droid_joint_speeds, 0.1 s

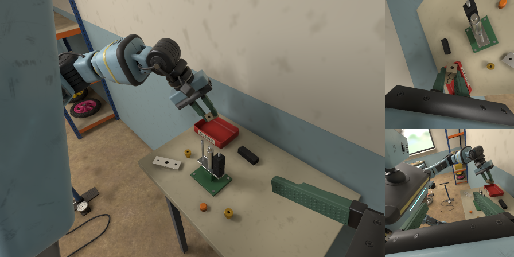R joints 88 33 -10 114 -56 89 -19, 390 -138 325, -20 94 -29, 98 21 0, 110. L joints 127 53 -84 103 -88 68 -70, 591 213 151, 40 -35 -85, -74 42 -52, 20. Torso joints 367. Base. Camera 303 -190 541, 37 65 -67, 84 -54 -7

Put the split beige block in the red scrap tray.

[0.00, 0.00, 0.00, 0.00, 0.00, 0.00, 0.00, 0.00, 0.05, -0.35, -0.47, -0.12, -1.07, 0.36, -0.96, 1.00, 0.000, 0.000, 0.000, 0.00]
